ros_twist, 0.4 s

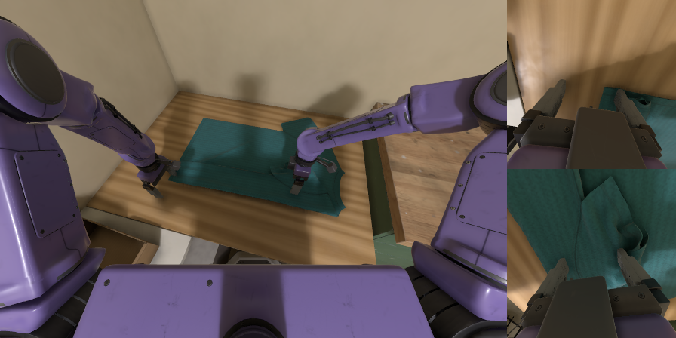R 433 -166 26, -6 1 -100, 97 -25 -6, 94. L 418 341 20, -5 2 -100, 97 -24 -6, 94. Base. Head 0 58. Camera 119 -1 607, 53 0 -85, 0 -100 0

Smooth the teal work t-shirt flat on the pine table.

right_twist: {linear: {x: 0.059, y: -0.025, z: 0.001}, angular: {x: 0.00, y: 0.02, z: 0.00}}
right_gripper: {position: 0.094}
left_twist: {linear: {x: 0.003, y: -0.001, z: 0.018}, angular: {x: 0.00, y: -0.01, z: 0.04}}
left_gripper: {position: 0.094}
cmd_vel: {linear: {x: 0.000, y: 0.000}, angular: {z: 0.000}}
head: {pan: 0.00, tilt: 0.00}
